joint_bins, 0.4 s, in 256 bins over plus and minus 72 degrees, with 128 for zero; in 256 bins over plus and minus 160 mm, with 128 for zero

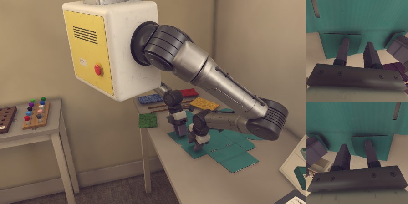R joints 43 38 -100 108 37 -48 98, 318 -89 829, 8 36 -93, -20 -91 -37, 35. L joints 49 28 -101 98 56 -49 65, 345 30 830, -8 -36 -93, -20 -91 37, 35. Torso joints 501. Base. Camera -461 -801 1565, 55 71 -44, 77 -63 -6

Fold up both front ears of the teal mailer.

134 133 129 143 132 109 132 112 136 133 129 142 126 111 136 111 128 128 128 128
